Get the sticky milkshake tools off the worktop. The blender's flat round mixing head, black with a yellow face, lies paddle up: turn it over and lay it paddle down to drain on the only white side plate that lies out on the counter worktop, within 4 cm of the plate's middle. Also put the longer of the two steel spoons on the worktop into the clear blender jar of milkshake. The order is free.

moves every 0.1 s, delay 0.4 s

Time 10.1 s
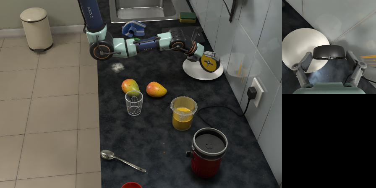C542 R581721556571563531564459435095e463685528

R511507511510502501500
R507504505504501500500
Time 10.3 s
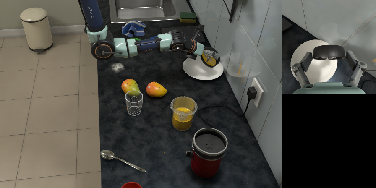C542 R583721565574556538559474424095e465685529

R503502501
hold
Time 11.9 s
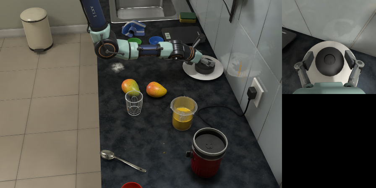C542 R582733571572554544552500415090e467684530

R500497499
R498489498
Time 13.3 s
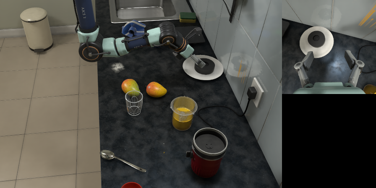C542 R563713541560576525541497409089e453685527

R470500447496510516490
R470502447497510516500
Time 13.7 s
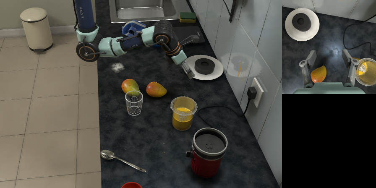C542 R550710518547588512530496405073e453685527

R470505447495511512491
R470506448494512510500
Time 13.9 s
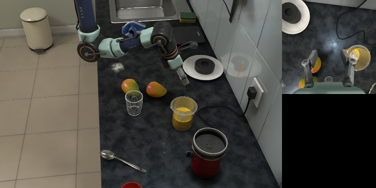C542 R544710507538592506524497403066e455685526

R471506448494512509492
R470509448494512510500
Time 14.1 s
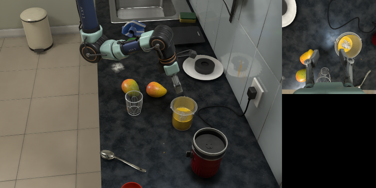C542 R537711495527596502516498401058e458685524

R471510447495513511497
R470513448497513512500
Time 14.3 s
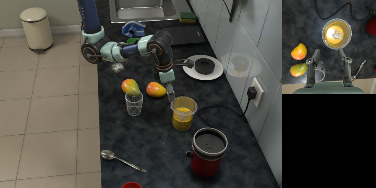C542 R530712483519598498508496400050e460685522

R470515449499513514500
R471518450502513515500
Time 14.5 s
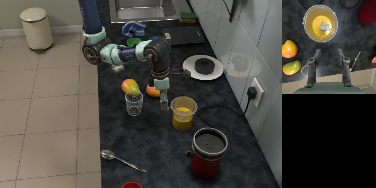C542 R524713472513599493500493400044e461685520

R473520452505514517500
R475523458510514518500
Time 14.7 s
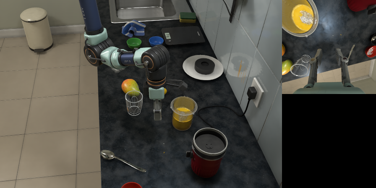C542 R518715461504599489491489401041e463684517

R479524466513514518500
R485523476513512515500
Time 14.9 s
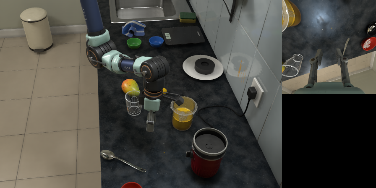C542 R511719450494599489483488402041e466683511

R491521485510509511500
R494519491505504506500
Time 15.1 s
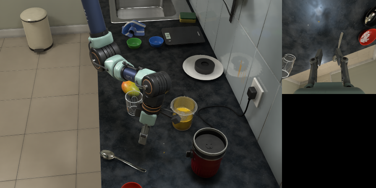C542 R505723439481598495474489404041e471680503

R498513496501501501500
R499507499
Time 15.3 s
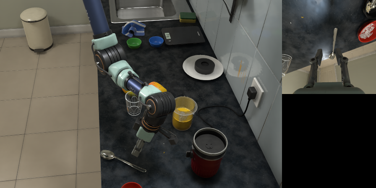C542 R500729431467594508464495407041e477674491

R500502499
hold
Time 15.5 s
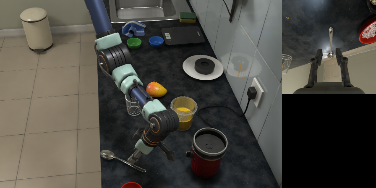C542 R498733428460590518458500409041e481667481

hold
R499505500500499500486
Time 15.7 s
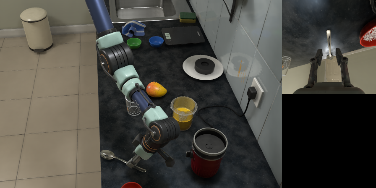C542 R497737427459589520457500410041e482665478

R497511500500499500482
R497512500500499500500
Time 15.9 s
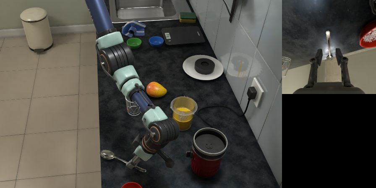C542 R497737427459589520457500410041e482665478

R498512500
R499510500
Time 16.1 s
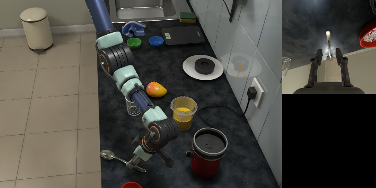C542 R497737427459589519457500410041e482665479

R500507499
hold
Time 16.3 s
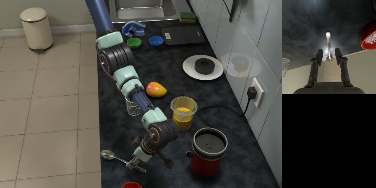C542 R497739427459589519458500409034e482665478

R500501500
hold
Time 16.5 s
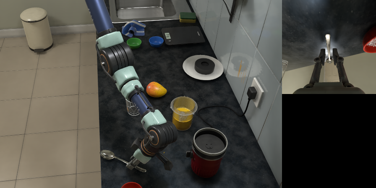C542 R496742427459589519458500409023e483664477

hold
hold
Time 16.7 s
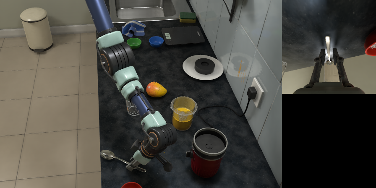C542 R496744427459589519458500409023e483663476

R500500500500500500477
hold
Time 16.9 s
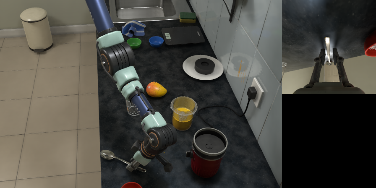C542 R496744427459589519458500409023e483663476

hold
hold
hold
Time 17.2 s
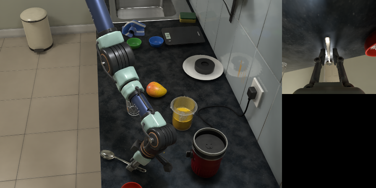C542 R496744427459589519458500409023e483663476

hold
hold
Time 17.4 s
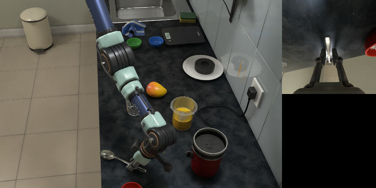C542 R496744427459589519458500409014e483663476

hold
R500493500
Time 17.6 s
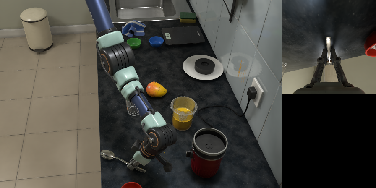C542 R496744427459589519458500409010e483663476

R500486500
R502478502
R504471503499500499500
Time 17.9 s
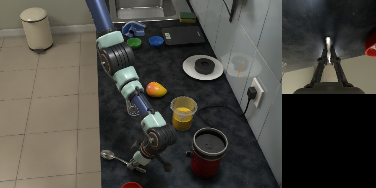C542 R496744427459589519459500409010e483663476

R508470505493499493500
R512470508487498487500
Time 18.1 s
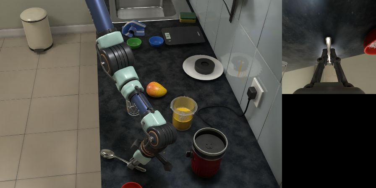C542 R496742427459589519458500409010e483664477

R517468513484498484500
R522463515483499481500
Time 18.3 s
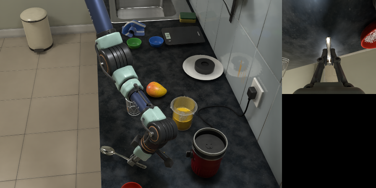C542 R497736427460590518459500409010e481666480

R527460520485501479500
R531459524488502478500
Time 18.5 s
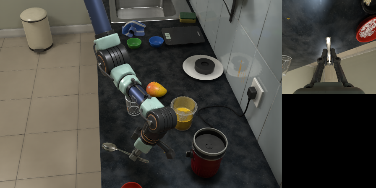C542 R499730428467594511459496409010e479670485

R534460525491502479500
R535461526494501481500
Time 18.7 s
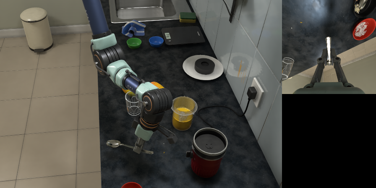C542 R503722431479598498460489409010e474676494

R538461528496501482500
R538464529497501483500
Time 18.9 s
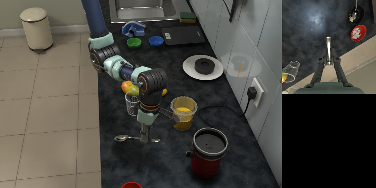C542 R509713436496599487456486411010e470680501

R539466530498501484500
R540467531499501486500
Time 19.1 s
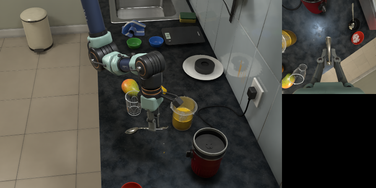C542 R516704442510598480453487413010e468682506

R541470531498501488500
R542472532497501488500
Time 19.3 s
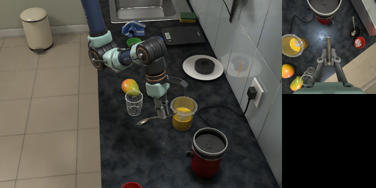C542 R524696448522595477451490413010e468682509

R540480531495501486500
R536489527493501485500
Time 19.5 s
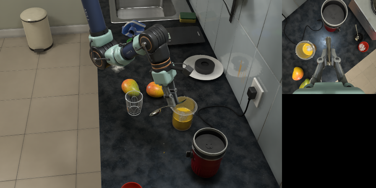C542 R533689455532592475449494414010e469682511

R524501519495501488500
R513508510497501493500
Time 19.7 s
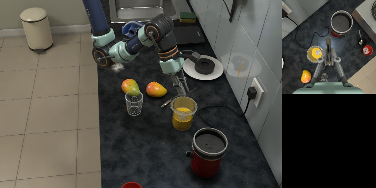C542 R542682462539588473448497415010e472682512

R505508504499500497500
hold
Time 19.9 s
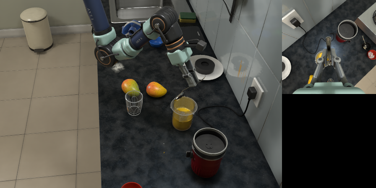C542 R550679468547582469446498416010e473682514

hold
hold
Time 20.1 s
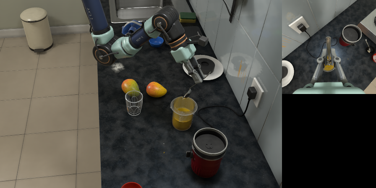C542 R554680472553578465446500416010e471683517

R499509501
R498520501
